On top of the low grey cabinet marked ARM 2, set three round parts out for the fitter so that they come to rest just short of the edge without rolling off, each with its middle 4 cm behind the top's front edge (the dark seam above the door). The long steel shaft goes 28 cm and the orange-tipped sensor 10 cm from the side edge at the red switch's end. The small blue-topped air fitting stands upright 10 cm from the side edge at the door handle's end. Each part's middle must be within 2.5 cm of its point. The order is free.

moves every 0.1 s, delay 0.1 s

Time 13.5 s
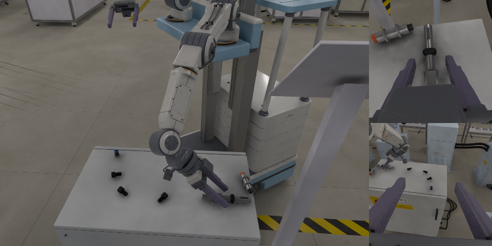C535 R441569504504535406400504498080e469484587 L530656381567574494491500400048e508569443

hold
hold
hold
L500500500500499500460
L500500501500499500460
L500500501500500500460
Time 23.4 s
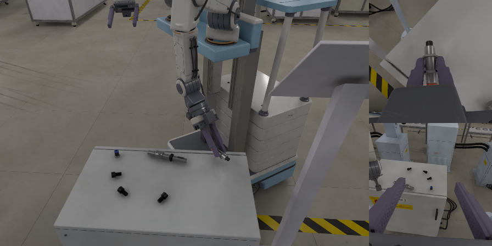C535 R441569504504535406400504498080e469484587 L529651421544574449424500435019e502530453

hold
hold
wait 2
L500504500
L500508500
L500511500
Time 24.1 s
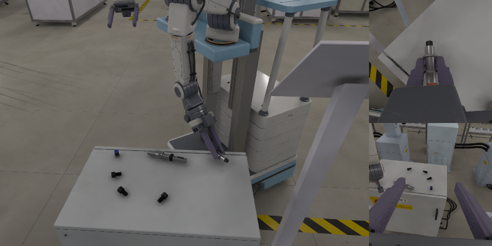C535 R441569504504535406400504498080e469484587 L529654422545574450426500433019e500533452

L499511500
hold
L500504500
L500501500
hold
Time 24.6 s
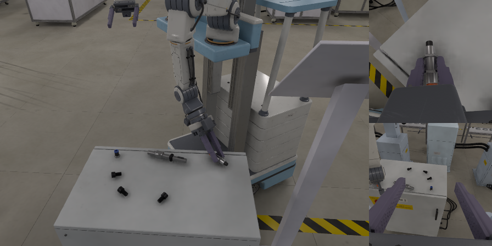C535 R441569504504535406400504498080e469484587 L529657422545574450426500433019e499536451

hold
L500500500500500500529
hold
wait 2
L499495501
L498487502
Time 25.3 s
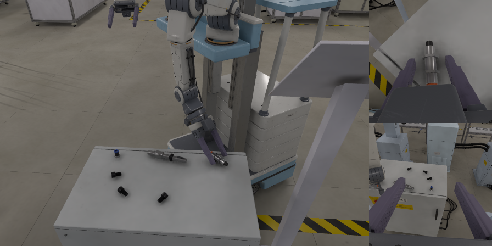C535 R441569504504535406400504498080e469484587 L529657422545574450426500433048e499536451

L497474504
L495462506
L492453509
L490449511
L490452512
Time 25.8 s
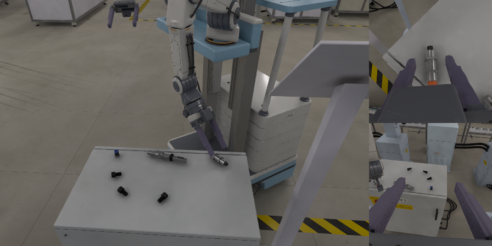C535 R441569504504535406400504498080e469484587 L527645424545574450426500433048e499522459

L491460511
L493472509
L496484505
hold
hold
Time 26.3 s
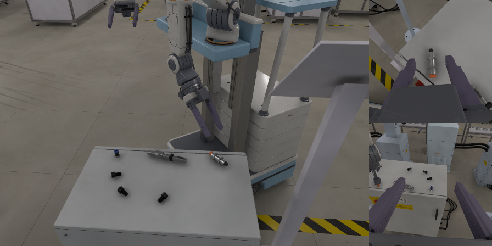C535 R441569504504535406400504498080e469484587 L524631427545574450426500433048e500511467

L500499500
hold
hold
hold
hold
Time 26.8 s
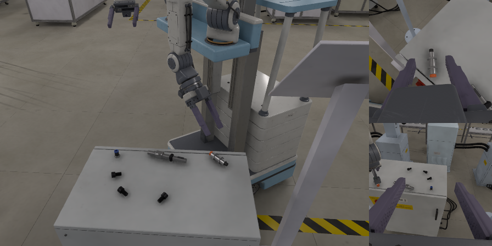C535 R441569504504535406400504498080e469484587 L524631427545574450426500433048e500511467

hold
hold
hold
hold
hold
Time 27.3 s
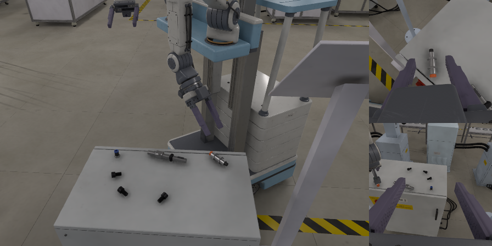C535 R441569504504535406400504498080e469484587 L524631427545574450426500433048e500511467

done
